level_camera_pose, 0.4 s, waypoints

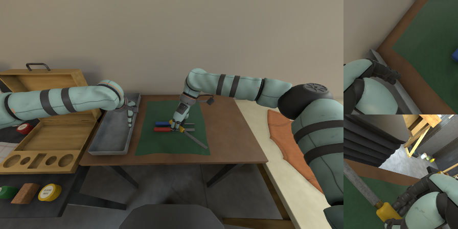R 35 412 291, 0 100 0, -67 0 -74, 15, tips 13 24 105, 17 51 106, 4 51 105. L -177 410 340, -1 99 -15, -6 -15 -99, 81, tips 13 10 103, 18 -88 105, 3 -89 105. Base. Head 0 39. Camera 480, 0 75 66, 100 0 0
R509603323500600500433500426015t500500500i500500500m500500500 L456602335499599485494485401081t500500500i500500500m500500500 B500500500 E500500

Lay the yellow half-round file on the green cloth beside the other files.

R498604322500600500458500409000t501519494i500487495m500494498 Li500499500
